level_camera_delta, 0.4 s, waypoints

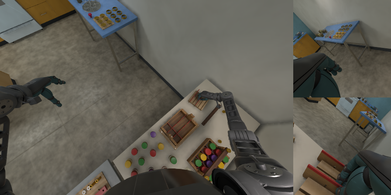R 504 871 300, 0 100 1, -76 -1 65, 0, tips 15 39 124, 24 53 125, 6 53 125, -10 40 64. L -410 431 178, 0 100 0, 18 0 -98, 96, tips 15 12 123, 21 -106 124, 4 -106 125, -13 -107 122. Base. Camera 1722, 0 94 34, 100 0 0

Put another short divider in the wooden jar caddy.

R500468499500498501500t501513495i498492497m500494497r500500496 L500500500 B500500500
